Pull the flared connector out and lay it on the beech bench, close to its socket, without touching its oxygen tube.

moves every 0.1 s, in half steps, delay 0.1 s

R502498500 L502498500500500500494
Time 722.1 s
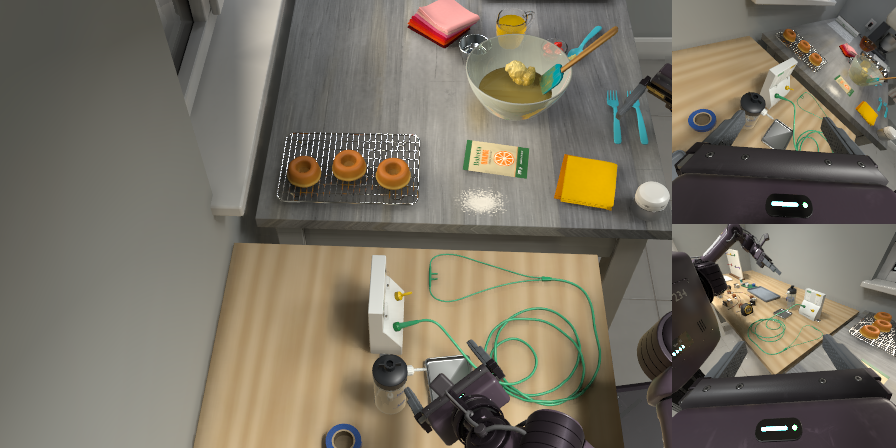C553 R627767491430530435430489570110e740786515 L526776383476554581582467547110e605777310

L504500507498496500500
L504504518496490499484
R504500499 L505510532491484498500
L506514546487478497482
L506518554485474497500
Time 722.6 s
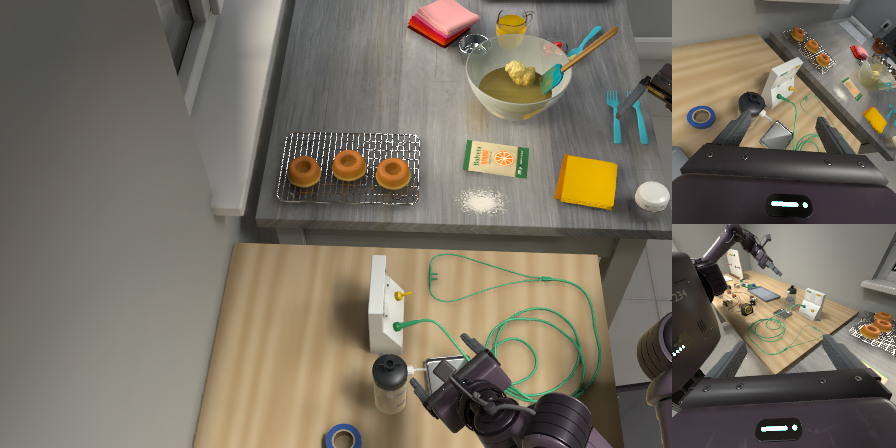C553 R627767491430530435430489570110e740786515 L526779390468560573575469558081e604778310

L505522558483470496487
L505524558483470496500e458464505
L504524556483470498488e458440505
L502526557483470496500e446416516
L502528555485470495487e431408531
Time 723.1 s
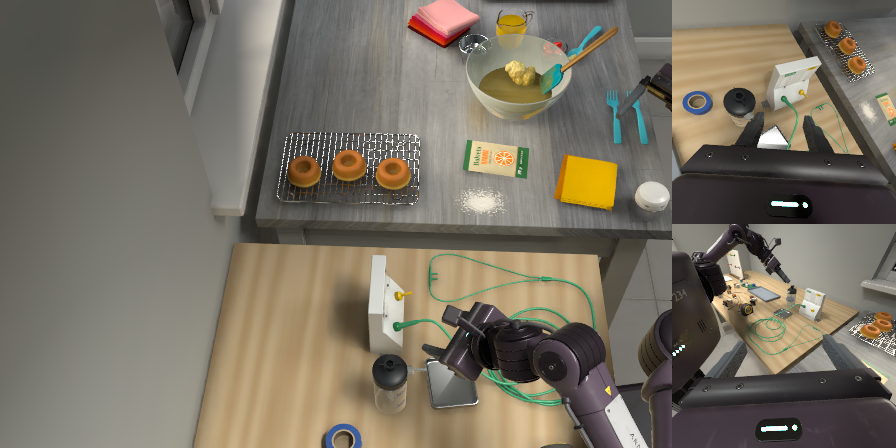C553 R628767491430530435430489570110e740786515 L526786406452572550553478582056e592765312

L499530553485470495500e411426544
L498530546487474497500e397460561
L496530538487476497492e396480568
L494522528489480498500e425470561
L496522519491484498500e455460549
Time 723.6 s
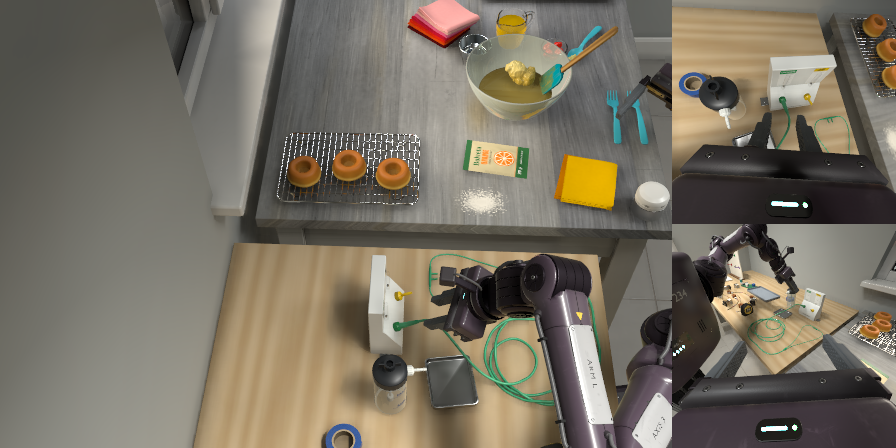C553 R627767492430530435430489570110e740786515 L525794419446579528531488594035e568751328

L495520515493486497500e469458544
L495520515493488497500e473458547
L493524514491486498500e477452552
L488530513489482498500e483436561
L486534511489482498500e490430566
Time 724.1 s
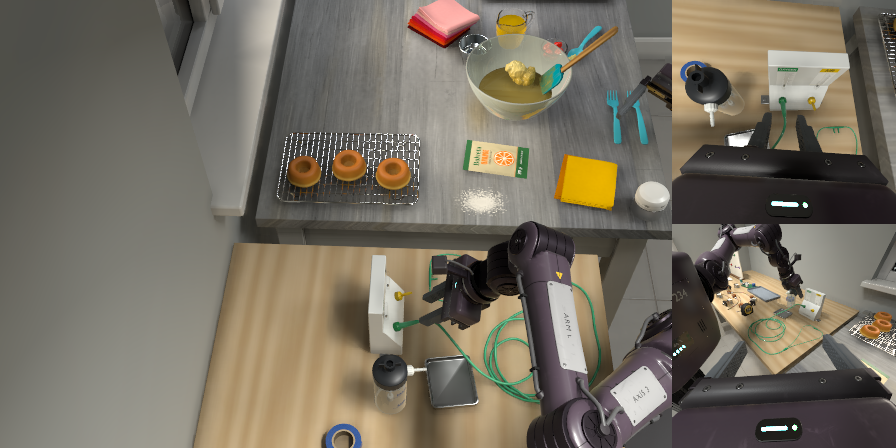C553 R627767491430530435430489570110e740786515 L522801423444582513516495599035e562737342

L487530507491486498500e496444556
L490520502496490499500e499462541
L496508499498496498500e501480522
hold
hold
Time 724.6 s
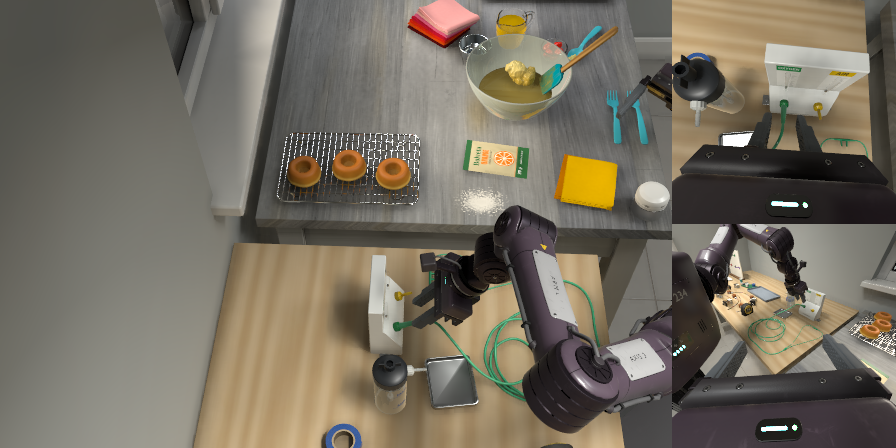C553 R628767492430530435430489570110e740786515 L520806425445583505509500600035e562728351

L502500498
hold
hold
L503498497
hold
hold
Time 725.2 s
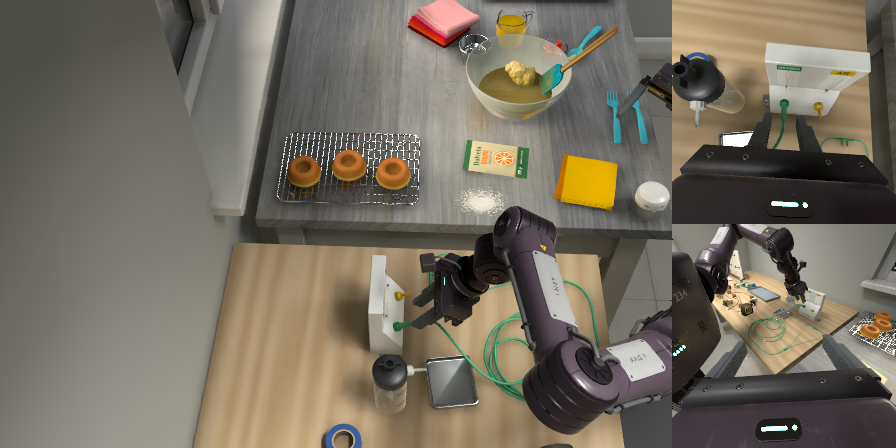C553 R628767492430530435430489570110e740786515 L520806424445583505509500600035e562729351

L502502498
L493512497e502490510
L484524500e504484518
L478532501500500502500e494494518
L476532501e485506516
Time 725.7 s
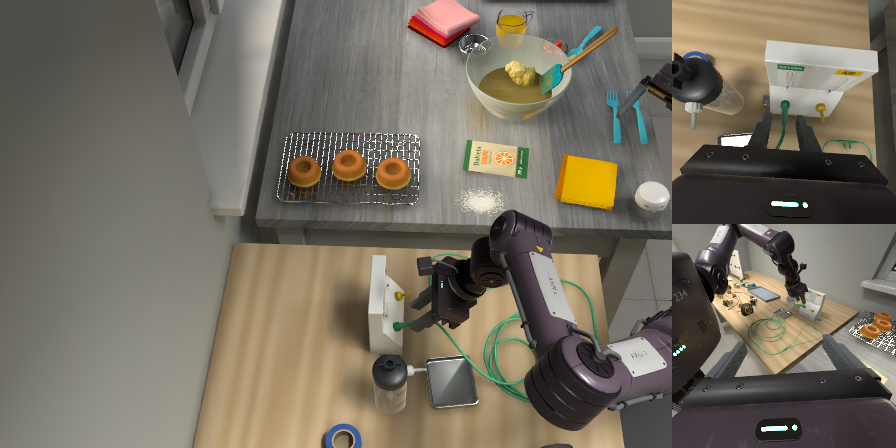C553 R628767491430530435430489570110e740786515 L517810424445583505509500600035e561727353

L482526500
L489516498
L496506499
hold
hold
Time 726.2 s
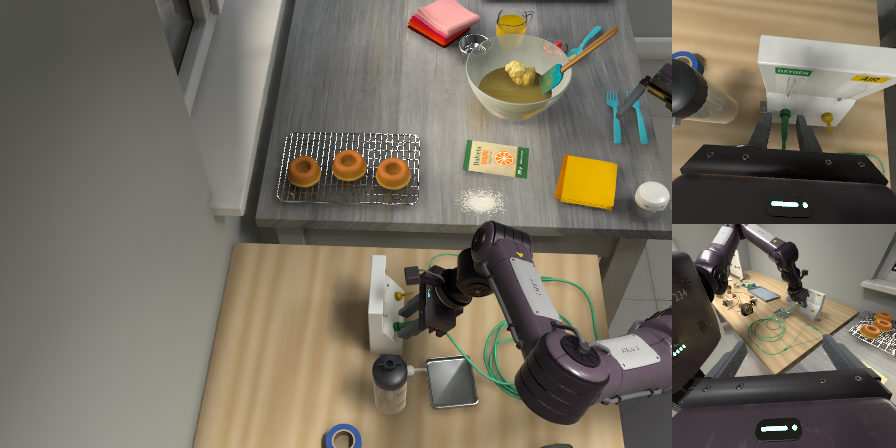C553 R628767491430530435430489570110e740786515 L513815425445583505509500600035e559729354

L502498498500500500465
hold
hold
hold
hold
hold
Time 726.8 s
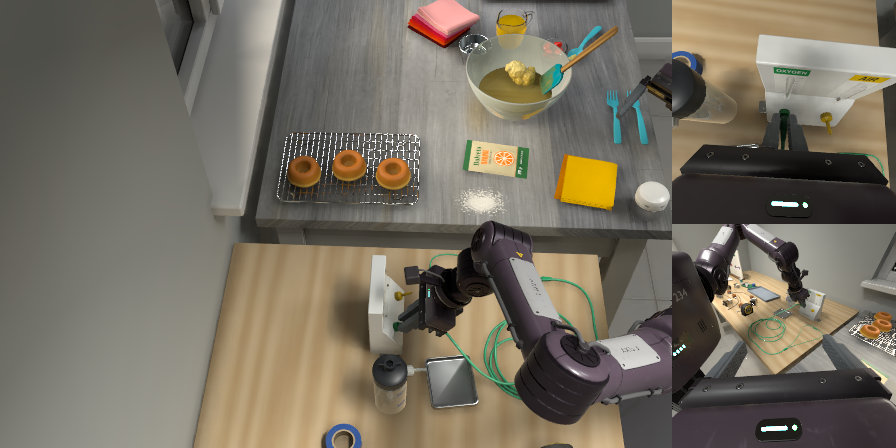C553 R628767492430530435430489570110e740786515 L514815425445583505509500600010e559729354

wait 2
L505496497
L509494496
L511494495
L513492495
hold
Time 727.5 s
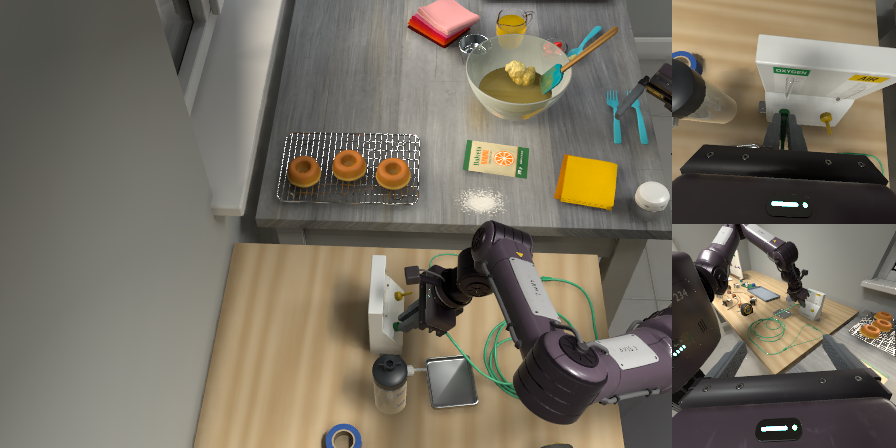C553 R627767492430530435430489570110e740786515 L514815425444583505509500600009e560728354

L515492495
L515490495
L517490494
hold
L518490496
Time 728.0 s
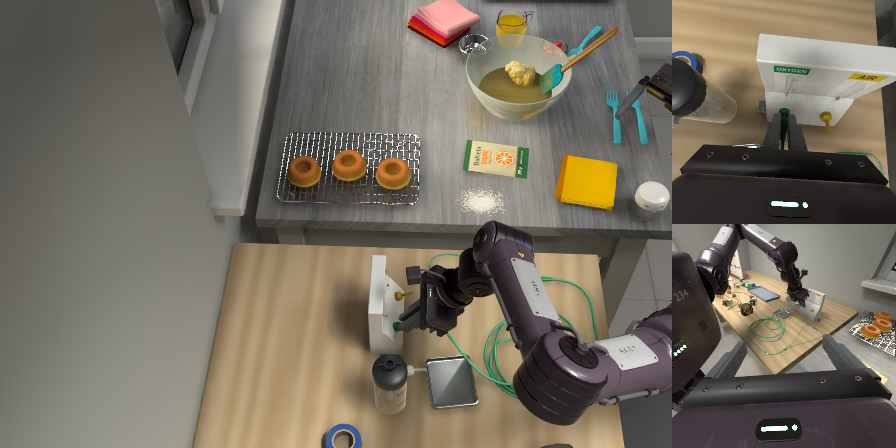C553 R627767492430530435430489570110e741786515 L514815425444583505509500600009e560728353

hold
L515490495
L517490494
hold
L513492495
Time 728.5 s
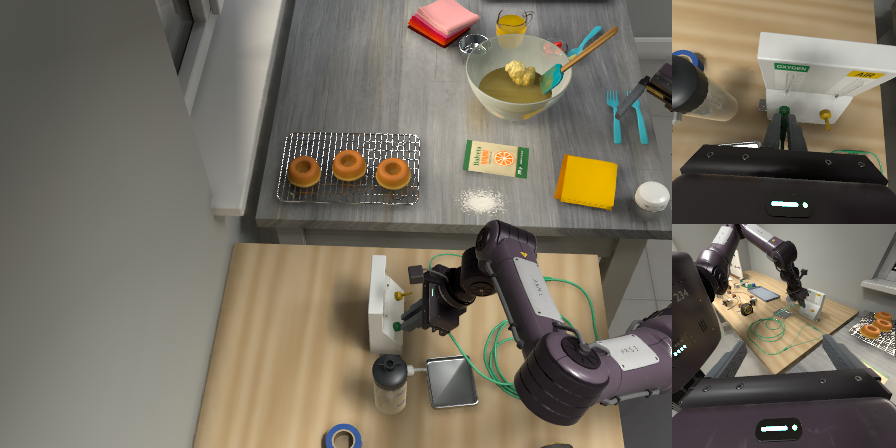C553 R627767491430530435430489570110e741786515 L516814425444583505509500600009e560728353

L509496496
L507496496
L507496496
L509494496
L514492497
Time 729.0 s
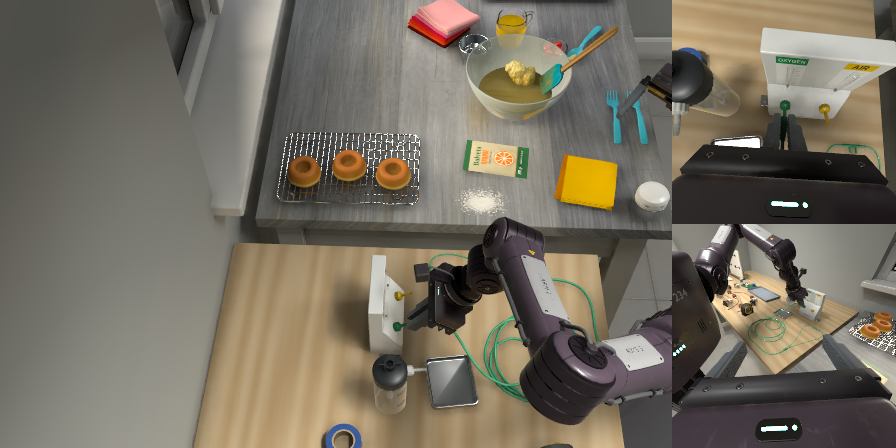C553 R627767492430530435430489570110e740786515 L518813424445583505509500600009e561727353

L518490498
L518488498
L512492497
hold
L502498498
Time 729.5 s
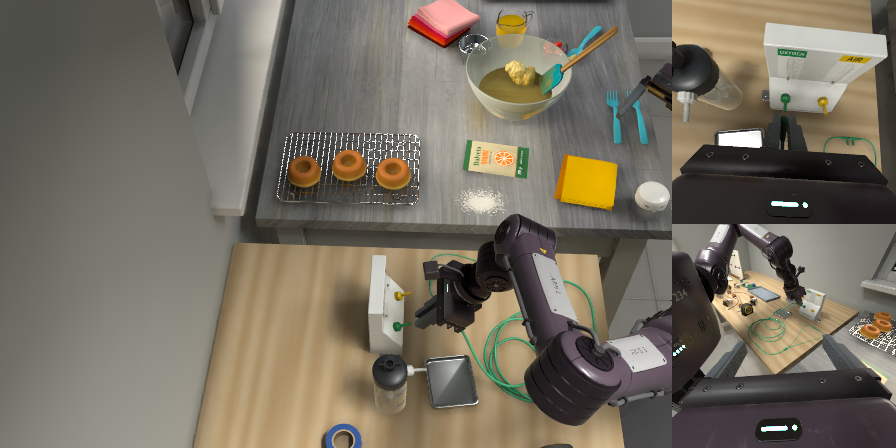C553 R628767492430530435430489570110e740786515 L521811424445583505509500600009e562726353

hold
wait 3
L502498500
hold
hold
L511506502500500502500
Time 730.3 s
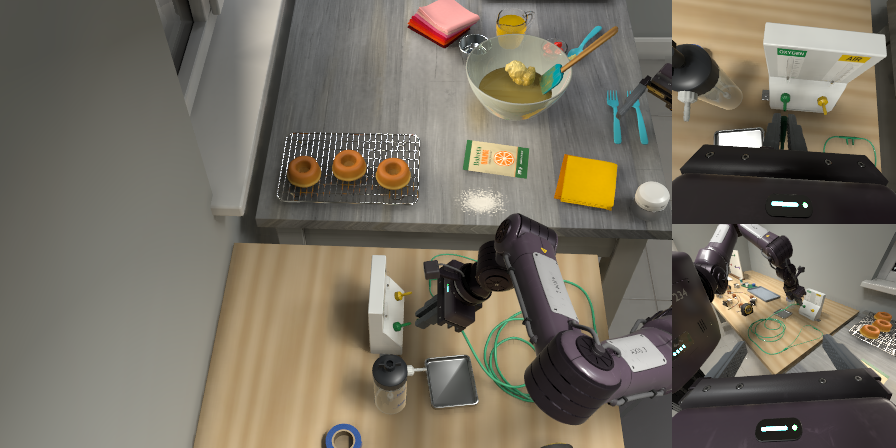C553 R628767492430530435430489570110e740786515 L521811424445583505509500600009e562726353

L517516504501500504500
L516530507501500506500
L512544510502500508500
L508548508502500508500
L506548507502500508500
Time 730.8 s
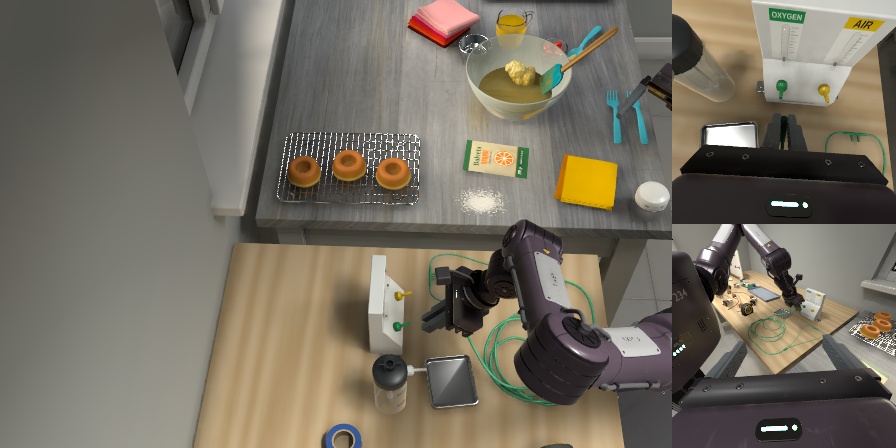C553 R628767492430530435430489570110e740786515 L525821427440580505509500600009e558726361

L502540502501500506500
L502530500501500504500
L500518500501500504500
L500510500
L502506498
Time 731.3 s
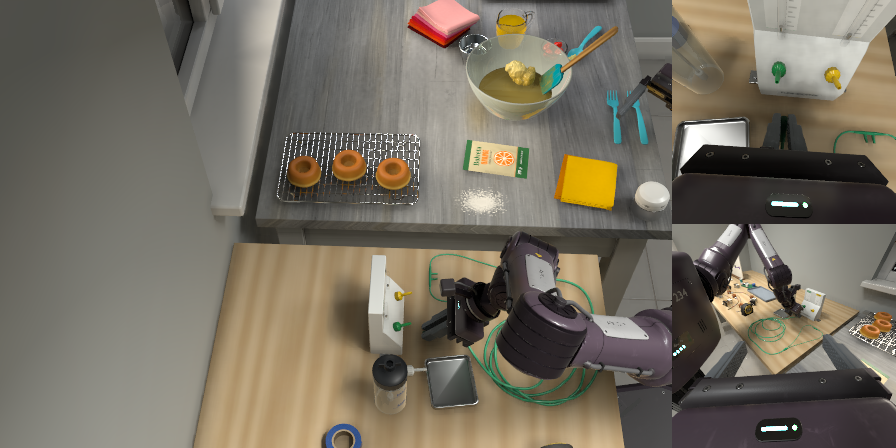C553 R628767492430530435430489570110e740786515 L524828427437577505508500600009e555727369

L502504498
hold
hold
hold
L502498498500500502537
hold
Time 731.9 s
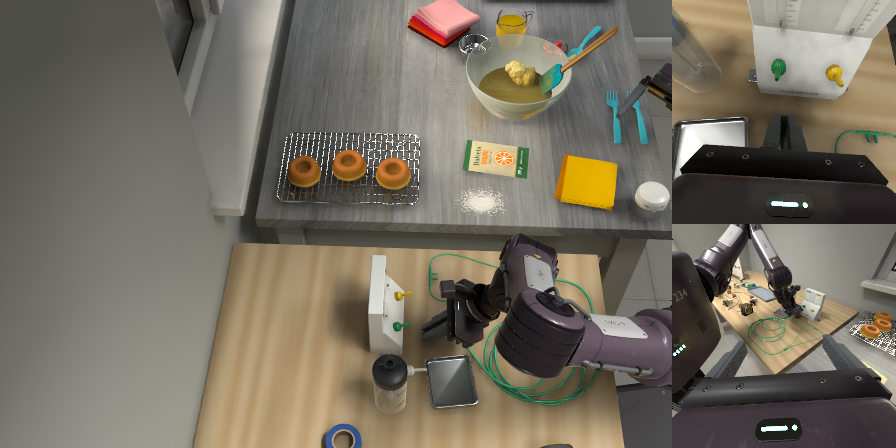C553 R628767492430530435430489570110e740786515 L525829427436577506508500600009e555727369

L502498500500500500500
hold
hold
hold
hold
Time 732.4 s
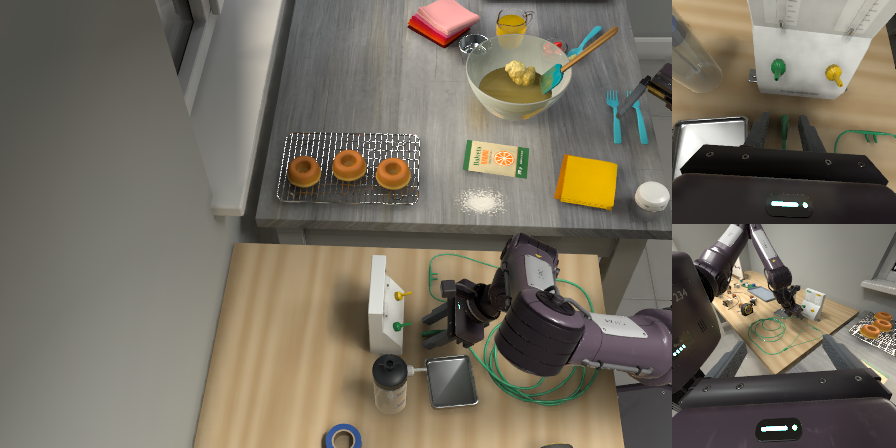C553 R628767492430530435430489570110e740786515 L525829427436577505508500600046e555727369

hold
L502486498
L503464497
L507440496
L516418497
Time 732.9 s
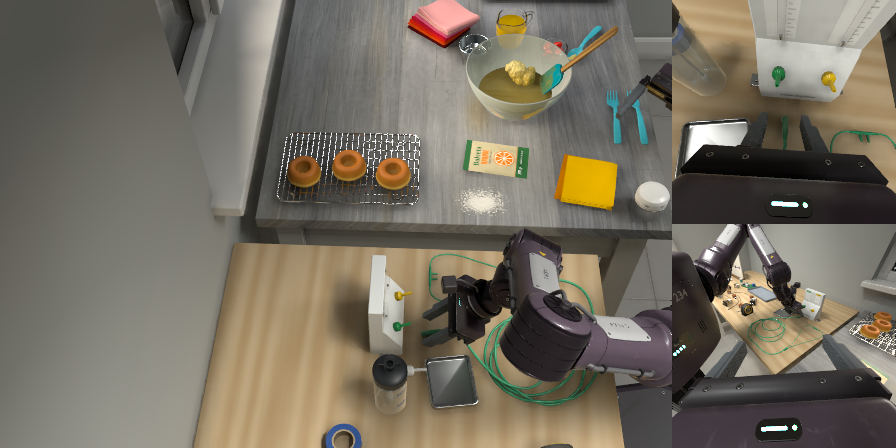C553 R627767492430530435430489570110e740786515 L525822427436577506509500600046e558725365

L526408496
L534408497e547464471
L536422496e556454484
L532442495e551460491
L522464497e530478496
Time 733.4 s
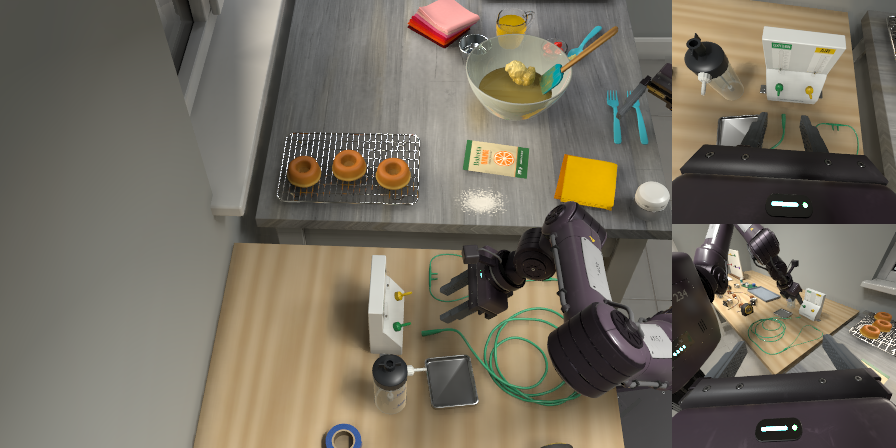C553 R628767492430530435430489570110e740786515 L534800426436577506509500600046e571715357

Le510492500
L502498498
hold
hold
hold
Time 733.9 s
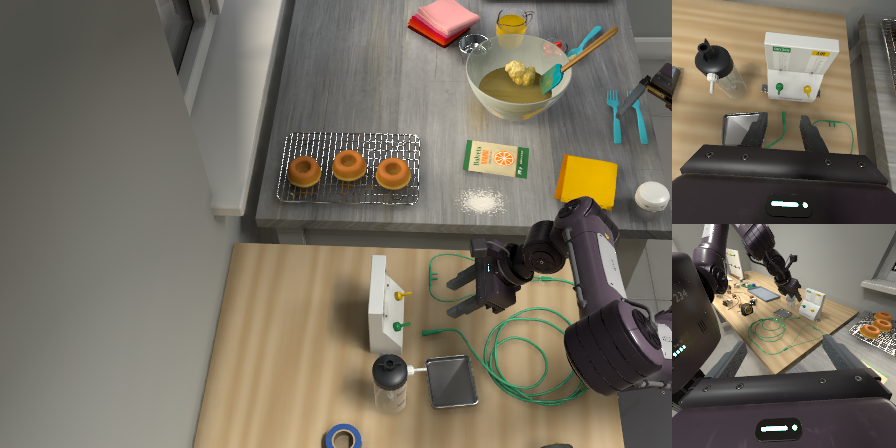C553 R628767492430530435430489570110e740786515 L535798426436577505508500600046e573714356

hold
hold
hold
hold
hold
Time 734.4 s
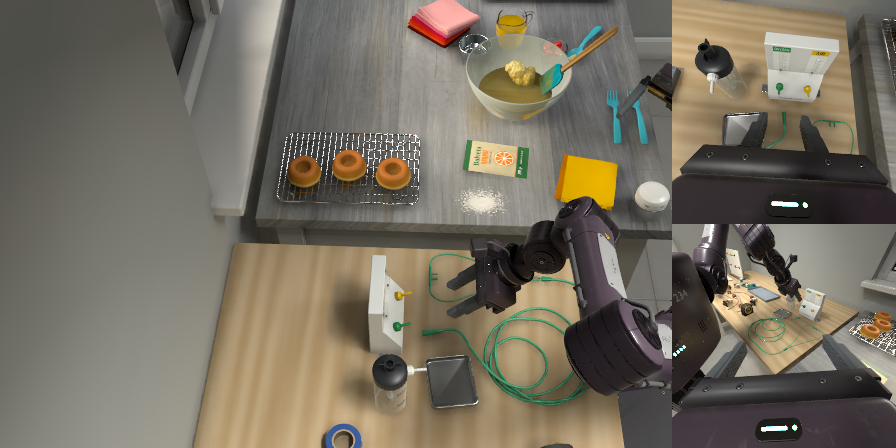C553 R628767492430530435430489570110e740786515 L535798426436577506508500600046e573714356

hold
hold
hold
hold
hold
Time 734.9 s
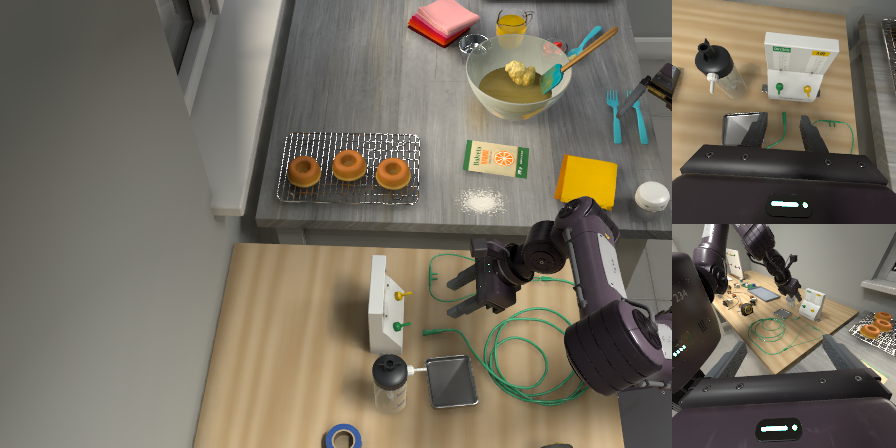C553 R628767492430530435430489570110e740786515 L535798426436577506508500600046e573714356

hold
hold
hold
hold
hold
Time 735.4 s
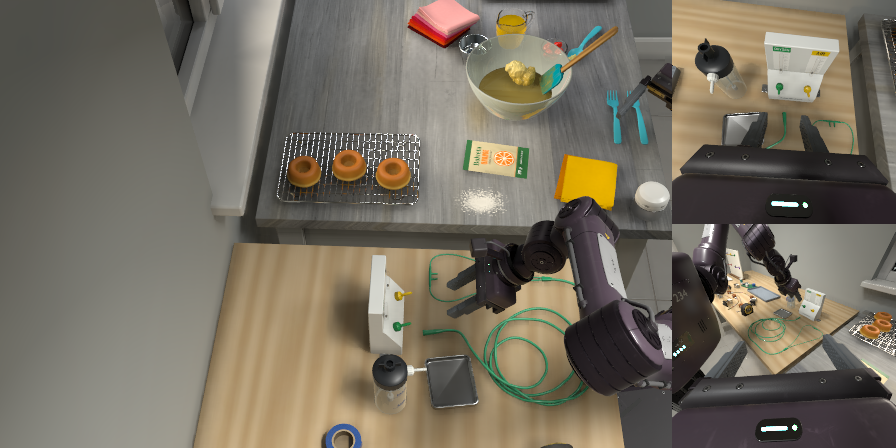C553 R628767492430530435430489570110e740786515 L535798426436577506508500600046e573714356

hold
hold
hold
hold
hold
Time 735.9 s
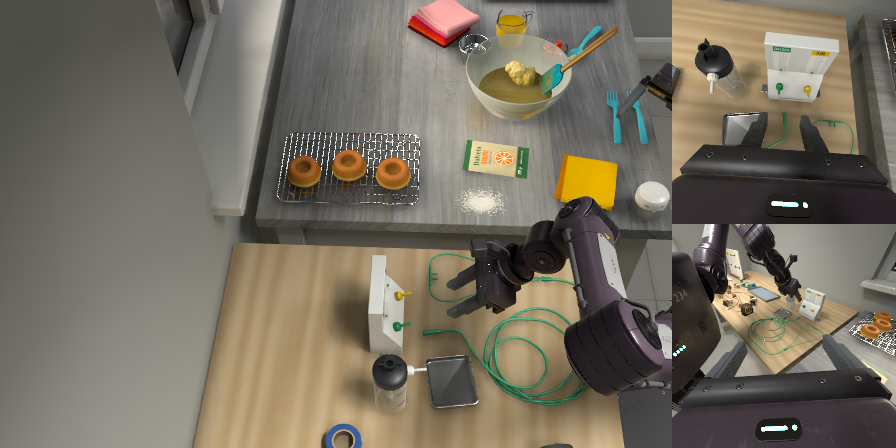C553 R628767492430530435430489570110e740786515 L535798426436577506508500600046e573714356

hold
hold
hold
hold
hold
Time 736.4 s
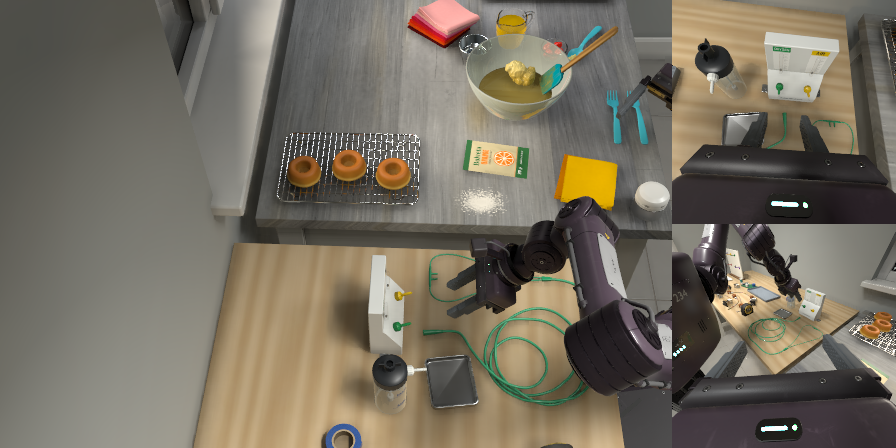C553 R628767492430530435430489570110e740786515 L535798426436577506508500600046e573714356

hold
hold
hold
hold
hold
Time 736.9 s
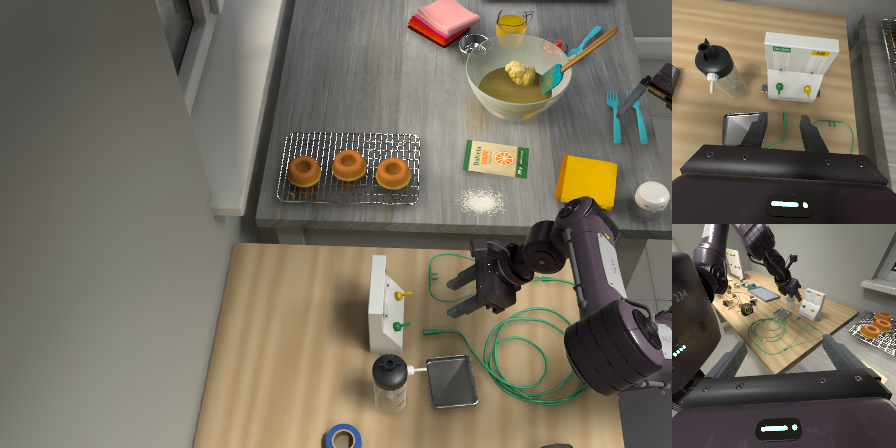C553 R628767492430530435430489570110e740786515 L535798426436577506508500600046e573714356

hold
hold
hold
hold
hold
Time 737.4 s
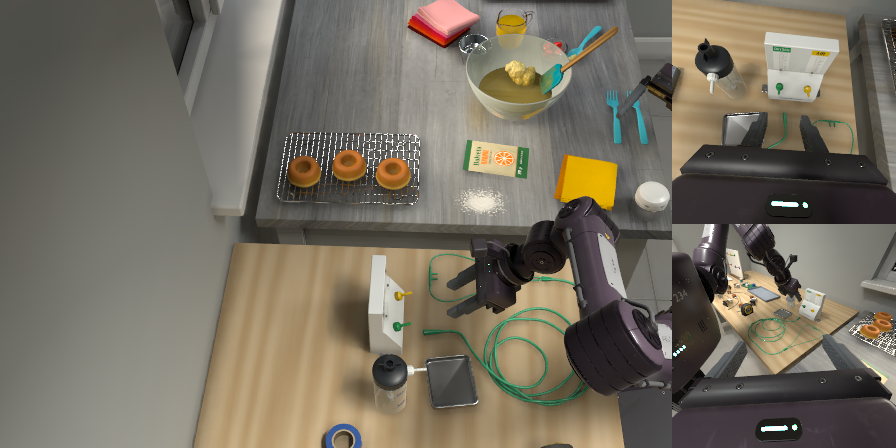C553 R628767492430530435430489570110e740786515 L535798426436577506508500600046e573714356

hold
hold
hold
hold
hold
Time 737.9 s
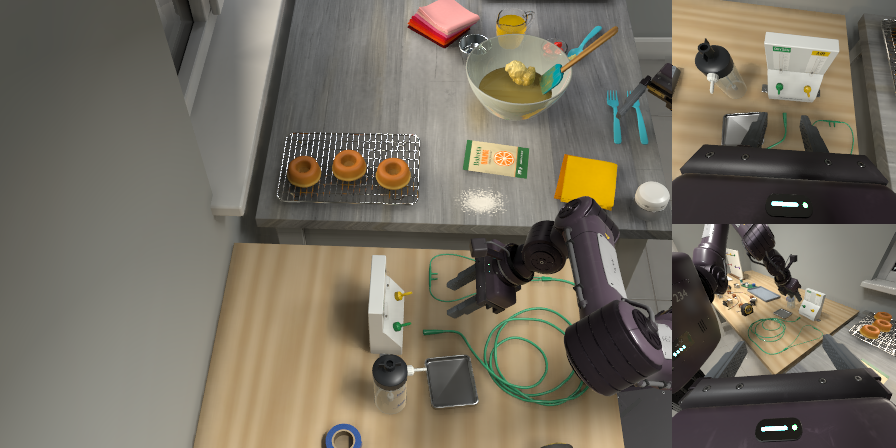C553 R628767492430530435430489570110e740786515 L535798426436577506508500600046e573714356

done
